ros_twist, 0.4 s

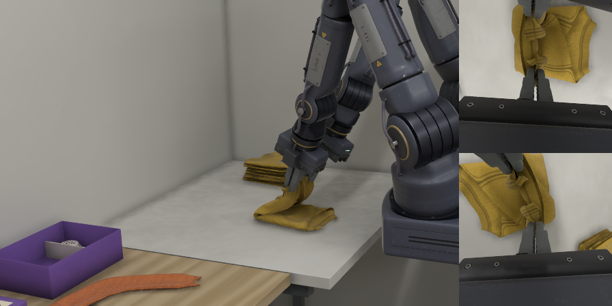R 393 -31 878, 48 4 -88, 84 -30 45, 2. L 401 63 878, 40 -24 -88, -88 17 -45, 4. Base. Camera -308 1589 1362, 48 -85 -23, -87 -48 -5

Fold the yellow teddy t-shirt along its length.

right_twist: {linear: {x: -0.045, y: 0.012, z: -0.073}, angular: {x: -0.02, y: -0.14, z: -0.01}}
right_gripper: {position: 0.005}
left_twist: {linear: {x: -0.045, y: 0.011, z: -0.071}, angular: {x: -0.06, y: -0.16, z: 0.01}}
left_gripper: {position: 0.005}
cmd_vel: {linear: {x: 0.000, y: 0.000}, angular: {z: 0.000}}
